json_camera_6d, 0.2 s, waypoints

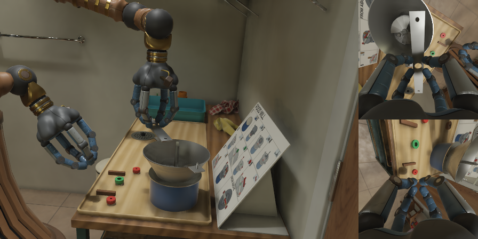R -269 118 886, 57 79 22, 57 -19 -80, 16, tips 0 -17 178, 18 0 179, 0 18 179, -17 1 179. L -79 2 934, -8 95 31, -40 26 -88, 35, tips 0 26 179, 28 -3 179, 2 -28 178, -28 3 178. Base. Camera 1337, 6 -95 -31
{"right": {"position": [-0.269, 0.118, 0.886], "rotation": [0.589, -0.580, 0.562, 0.571, -0.193, -0.798], "gripper": 0.016, "thumb": [0.000, -0.017, 0.178], "index": [0.018, 0.000, 0.179], "middle": [0.000, 0.018, 0.179], "ring": [-0.017, 0.001, 0.179]}, "left": {"position": [-0.079, 0.002, 0.934], "rotation": [0.915, 0.191, -0.356, -0.397, 0.260, -0.880], "gripper": 0.035, "thumb": [0.000, 0.026, 0.179], "index": [0.028, -0.003, 0.179], "middle": [0.002, -0.028, 0.178], "ring": [-0.028, 0.003, 0.178]}, "base": [0.000, 0.000, 0.000]}

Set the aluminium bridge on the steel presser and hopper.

{"right": {"position": [-0.268, 0.118, 0.886], "rotation": [0.589, -0.581, 0.562, 0.572, -0.192, -0.798], "gripper": 0.016, "thumb": [0.000, -0.017, 0.178], "index": [0.018, 0.000, 0.179], "middle": [0.000, 0.018, 0.179], "ring": [-0.018, 0.000, 0.180]}, "left": {"position": [-0.056, 0.016, 0.891], "rotation": [0.939, 0.158, -0.307, -0.340, 0.269, -0.901], "gripper": 0.020, "thumb": [0.000, 0.022, 0.177], "index": [0.021, 0.000, 0.175], "middle": [0.000, -0.022, 0.176], "ring": [-0.022, 0.000, 0.176]}, "base": [0.000, 0.000, 0.000]}
